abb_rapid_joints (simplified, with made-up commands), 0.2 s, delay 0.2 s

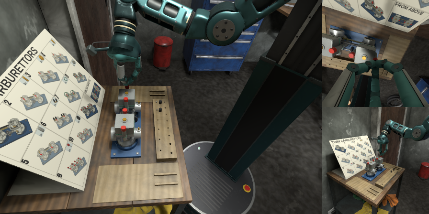R joints 58 33 71 41 -103 96, 391 -363 151, 0 0 -100, -81 -59 0, 0, tips 0 -8 152, 6 4 151, -6 3 152. Torso joints 836. Base. Camera 657 40 520, -52 -46 -72, -72 69 8
MoveAbsJ [57.8,33.0,70.9,41.2,-103.2,96.0], v10, fine, tool0;
g_MoveTo 0.0;
Set_thumb [0.0,-7.8,151.9];
Set_index [6.3,3.6,151.3];
Set_middle [-5.6,3.3,151.7];
Set_torso [835.6];
Set_base [0.0,0.0,0.0];

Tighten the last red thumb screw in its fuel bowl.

MoveAbsJ [57.6,35.4,66.7,41.0,-108.0,87.3], v100, fine, tool0;
Set_thumb [0.0,-6.2,150.9];
Set_index [4.8,2.3,150.2];
Set_middle [-3.3,2.1,150.5];
Set_base [0.1,0.0,0.0];
